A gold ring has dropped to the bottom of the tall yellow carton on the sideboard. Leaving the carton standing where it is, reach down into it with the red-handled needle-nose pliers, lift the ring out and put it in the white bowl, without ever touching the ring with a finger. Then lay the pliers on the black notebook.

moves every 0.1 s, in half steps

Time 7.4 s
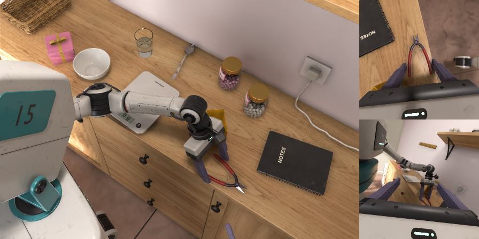C559 R514719304474507596593475527128e478760215 L533775369530592475436500423088e444733406

L500500500500500500460
L500500500500500500460
L500500500500500500460
L500500500500500500490
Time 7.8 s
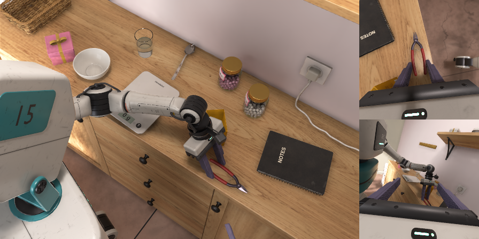C559 R514719304474507596593475527128e478760215 L533775369530592475436500423047e444733406

L500500500500500500490
L500500500500500500490
L500500500500500500490
L500500500500500500490
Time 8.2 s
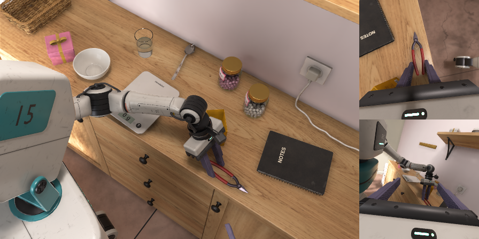C559 R514719304474507596593475527128e478760215 L533775369530592475436500423039e444733406

L500500500500500500490
L500500500500500500490
L500500500500500500490
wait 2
L500492500499500498509
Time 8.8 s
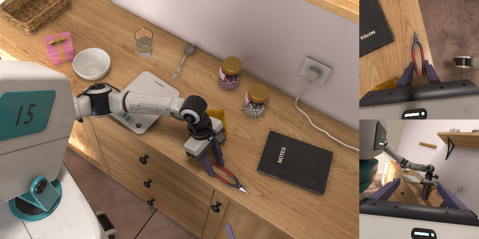C559 R514719304474507596593475527128e478760215 L533775369530592475436500423038e444733406

L502486499497500497509
L502478499494500493509
L502474499492500492509
L505466496488500487509
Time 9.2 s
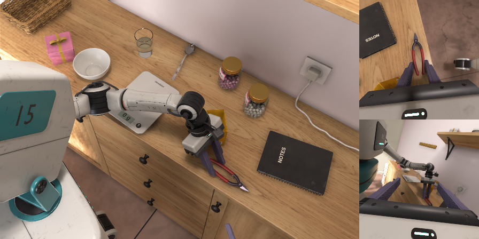C559 R514719304474507596593475527128e478760215 L534771369534590472436500423039e442733408

L510458491484500480509
L513456488481500476509
L515456486479502475509
L519460484479500475509
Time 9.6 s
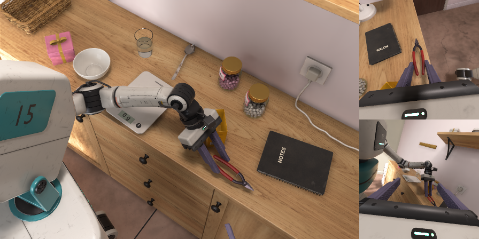C559 R514719304474507596593475527128e478760215 L536761366548578460436500423039e436737411

L520464484479500475509
L520468484479500475500
L519474484481500478500
L513484488487500485500
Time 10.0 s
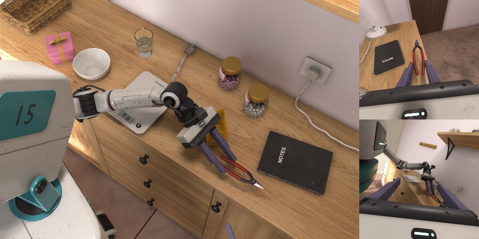C559 R514719304474507596593475527128e478760215 L541754363561561449436500423039e432743410

L509490493491500490500
hold
L499500498499500498509
L500500500500500500509
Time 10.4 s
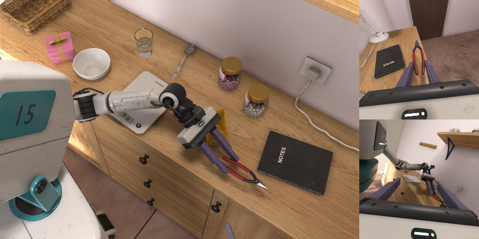C559 R514719304474507596593475527128e478760215 L542753362564556447436500423039e431745409

L500500500500500500509
L500498500500500500509
L500500500500500500509
L500500500500500500509
L500500500500500500509
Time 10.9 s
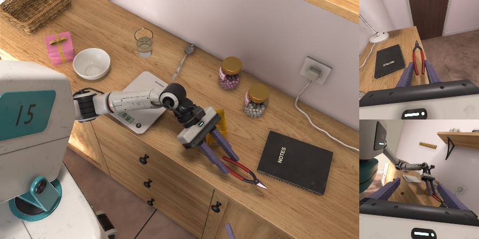C559 R514719304474507596593475527128e478760215 L542753362564556447436500423039e431745409

L499500498500500500509
L500500500500500500509
L500498500500500500509
L500498500500500500509
L500500500500500500509
L500500500500500500509
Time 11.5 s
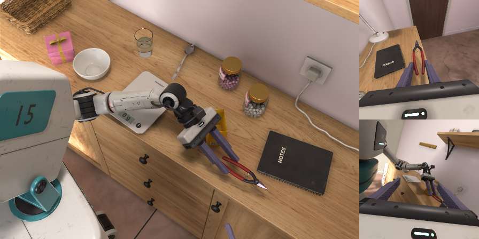C559 R514719304474507596593475527128e478760215 L542753362564556447436500423039e431745409

L500500500500500500509
L496498501502500501509
L493496504506500507509
L486494508513502515509
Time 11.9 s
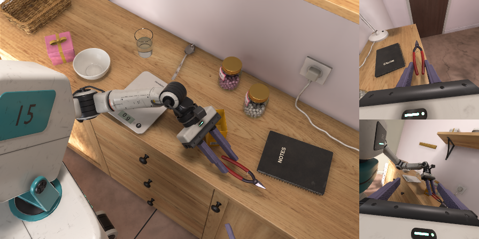C559 R514719304474507596593475527128e478760215 L541753363561561449436500423039e432743410

L480492512516502520509
L477488515519502524509
L472488518522502527509e535450505
L470490521524502527509
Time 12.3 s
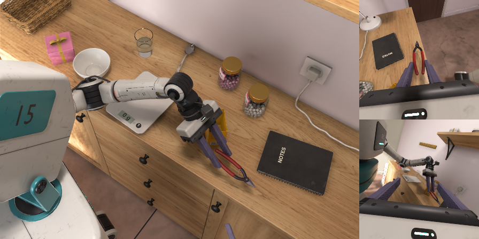C559 R514719304474507596593475527128e478760215 L536751366549576457435500424039e438733412

L471490523524502527509
L470488525524500527509
L468488527524500527509
L467490530522502527509
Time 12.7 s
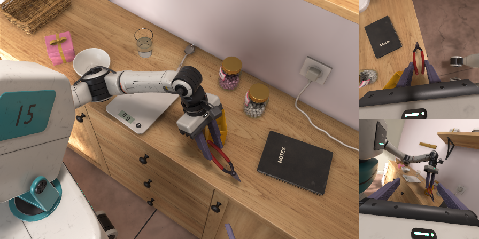C559 R514719304474507596593475527128e478760215 L528748372529592475434500425039e445721412

L465490530522502527509e520448497
L465490532523502525509e516442500
L464490535523502525509e513438501
L463492537524502527509e513436496
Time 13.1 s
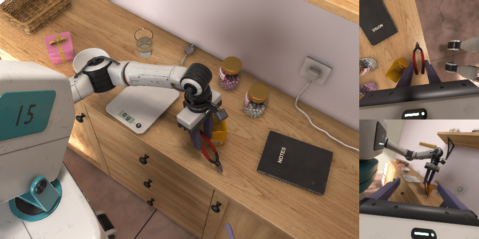C559 R514719304474507596593475527128e478760215 L520746380509599492433500426039e449709411

L463492537524502527509e512442492
Re501500502 L463492537523502525509e510450491
L463492539523502525509e508456490
L462494542523500525509e511456487
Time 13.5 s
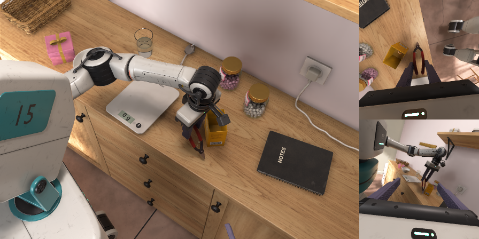C559 R514719304474507596593475527128e478761215 L512745388489599510432500426039e451697409

L464494543524500527509e512460482
L464496543524502527509e511456480
L466498541523502525509e507454481
L469502538523502523509e509462479
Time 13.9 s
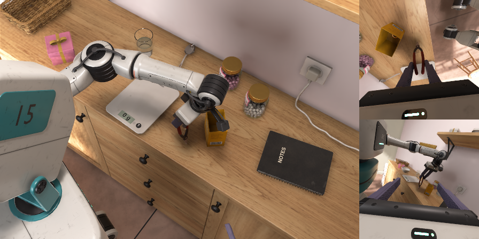C559 R514719304474507596593475527128e478761215 L504744398470591528432500427039e453688406

L474506534520502521509e512472476
L482512526515500517509e514486477
L492514515511500509509e512500484
L497514505505502505509e508500490
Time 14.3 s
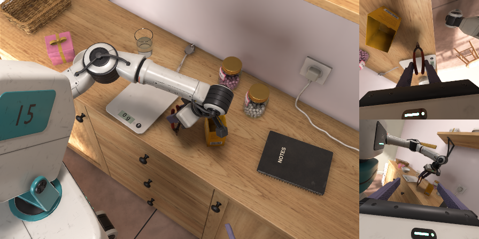C559 R514719304474507596593475527128e478761215 L500747403461584537431500428039e455684401

L500512500502500501509e504496493
L501510498497500497509e499494502
L505510496492500492509e489488511
L507510494486500485509e476482525
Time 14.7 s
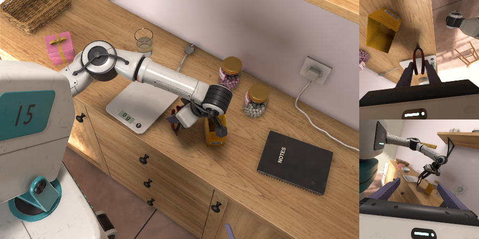C559 R514719304474507596593475527128e478761215 L501747402464586535431501428040e455682401

L510510491480500481509e468480534
L509510489475500476509e460484544
L508510492472500474509
L506510492472500474509
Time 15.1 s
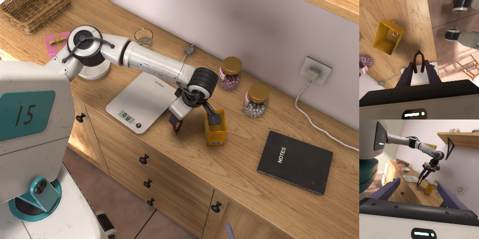C559 R514719304474507596593475527128e478761215 L503748401480596519431501428040e446678410

L506510492474500474509
L504510493474500474509
L503510495472500474509
L503510497472500474509e441534550
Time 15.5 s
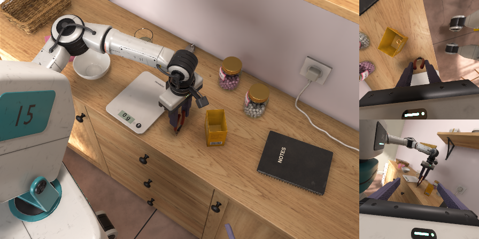C559 R514719304474507596593475527128e478761215 L504748399500600500431501428040e434680421

L501510498475500476509e440540546
L500510500475500476509e436538540
L500510500475500476509e435534535
L498510501477500475509
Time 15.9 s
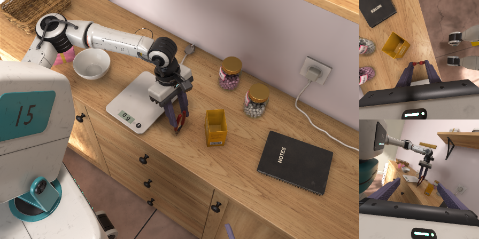C559 R514719304474507596593475527128e478761215 L504749399520596482431501428040e420688430

L498510501478500479509
L498510501484500486509
L500510500492500492500
L500508500495500497509
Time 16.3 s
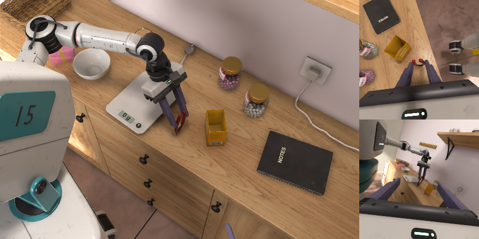C559 R514719304474507596593475527128e478761215 L504749399530592473431501428040e411693434

L498508501498500501509
hold
hold
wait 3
L498498501501498502490
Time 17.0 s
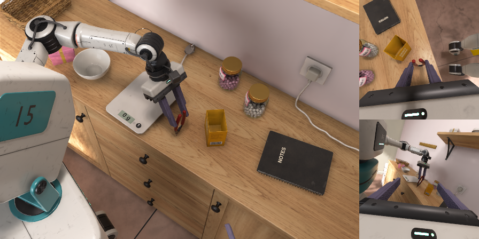C559 R514719304474507596593475527128e478761215 L504749399530591472431500427040e411693434

L498484501500496500500
L504458499499490498490
L510438497498484499490
L520426499497476497490
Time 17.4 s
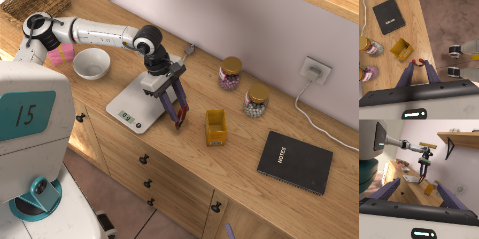C559 R514719304474507596593475527128e478761215 L505739399533591474439500421039e410690433

L534420501496468495500
L546424502496466495500
L557432503498466494500
L569444504498464494500
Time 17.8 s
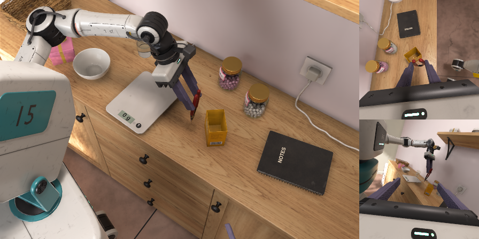C559 R514719304474507596593475527128e478761215 L516723400542589482461500408039e416682430

L578458503498464494500e550466472
L576482504498468494500e548476472
L568500504500474494500
L549508505500482494500
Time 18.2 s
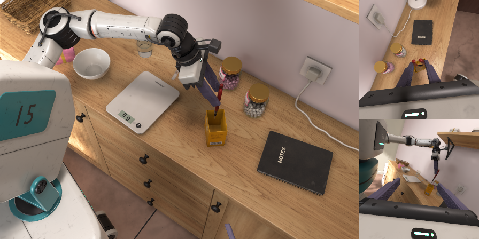C559 R514719304474507596593475527128e478761215 L531720401547588491481500402039e427677424

L528506503499488496500
L511502501
L504500501
hold
hold
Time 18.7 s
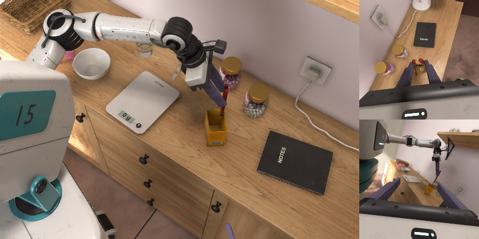C559 R514719304474507596593475527128e478761215 L535721401549587493487500401039e430677423

L496506499
L491514498
L491528498
L493542498
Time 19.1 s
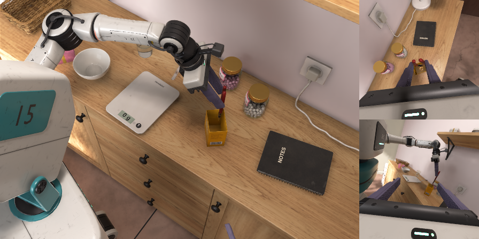C559 R514719304474507596593475527128e478761215 L534723401550587493487500401039e429679424

L495554497
L498560499
L499562498
L499558496
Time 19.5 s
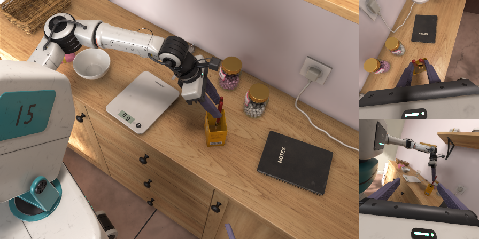C559 R514719304474507596593475527128e478761215 L533737400549587493487500401039e428684426

L499546498
L499534498500500500522
L499522498
L500514500
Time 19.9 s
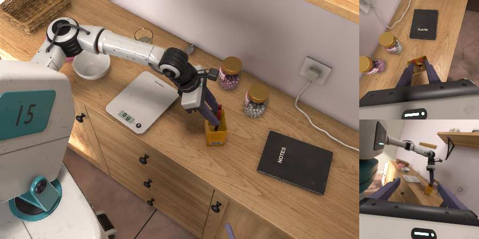C559 R514719304474507596593475527128e478761215 L533745400549587493487500401039e428688427

hold
hold
L500500500500500500497
hold
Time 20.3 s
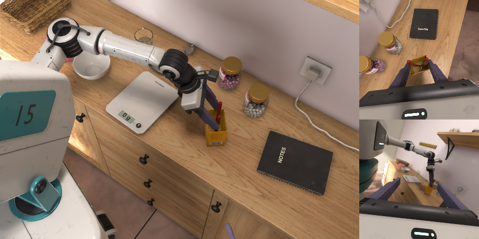C559 R514719304474507596593475527128e478761215 L533746400549587493487500401061e428689427

hold
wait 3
L498500501
L496500501496500499500
hold
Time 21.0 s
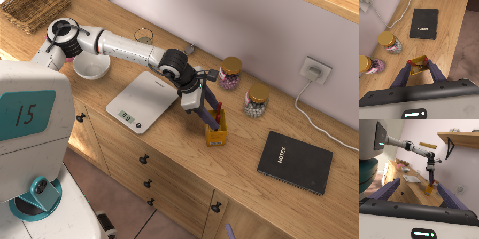C559 R514719304474507596593475527128e478761215 L532747400549587492487499401059e427689427

L498500501498500501500
L499502498498500501500
L501506498
L500508500
